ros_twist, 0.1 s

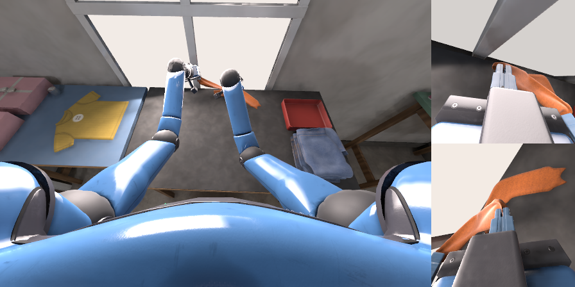R 713 -110 118, 62 -24 -74, -65 -69 -33, 2. L 805 99 117, 66 -28 -70, -2 -94 35, 3. Base. Head 0 62. Camera 95 -1 658, 47 0 -88, 0 -100 0

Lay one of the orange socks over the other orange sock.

right_twist: {linear: {x: 0.000, y: 0.000, z: 0.000}, angular: {x: 0.00, y: 0.00, z: 0.00}}
right_gripper: {position: 0.000}
left_twist: {linear: {x: 0.000, y: 0.000, z: 0.000}, angular: {x: 0.00, y: 0.00, z: 0.00}}
left_gripper: {position: 0.004}
cmd_vel: {linear: {x: -0.002, y: -0.250}, angular: {z: 0.01}}
head: {pan: 0.00, tilt: 0.00}
